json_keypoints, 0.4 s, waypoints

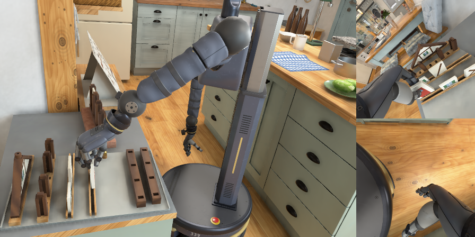R 121 -309 288, -65 17 -74, 69 -29 -67, 96, tips 15 -12 123, 21 106 124, 4 106 125, -13 107 122, -28 104 102. L 325 674 852, 0 0 -100, -87 -49 0, 4, tips 15 -37 124, 24 -55 126, 6 -56 125, -10 -42 57, -22 -41 52. Base. Camera -10 1325 1413, 14 -87 -48, -97 -22 12
{"right": {"points": [198.6, -328.9, 377.4, 80.9, -292.2, 326.8, 160.7, -325.9, 249.7], "thumb": [14.9, -12.0, 123.1], "index": [21.1, 105.7, 124.2], "middle": [4.0, 106.3, 125.3], "ring": [-12.5, 106.7, 121.6], "little": [-28.2, 104.4, 102.2]}, "left": {"points": [325.0, 674.1, 971.7, 315.1, 668.3, 851.6, 335.8, 679.8, 851.7], "thumb": [15.0, -37.1, 124.2], "index": [24.3, -55.3, 125.6], "middle": [5.7, -56.2, 125.3], "ring": [-9.7, -41.9, 56.8], "little": [-21.7, -41.3, 51.7]}, "base": [0.0, 0.0, 0.000]}

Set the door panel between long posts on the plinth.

{"right": {"points": [199.1, -329.2, 377.3, 81.3, -292.6, 326.8, 161.1, -326.3, 249.6]}, "left": {"points": [361.9, 594.8, 1017.2, 352.8, 589.6, 897.3, 370.2, 599.6, 897.2], "thumb": [16.1, -49.0, 120.1], "index": [22.9, -49.4, 123.6], "middle": [6.2, -52.0, 123.4], "ring": [-10.6, -43.0, 55.7], "little": [-21.6, -41.6, 51.0]}, "base": [0.0, 0.0, -0.001]}
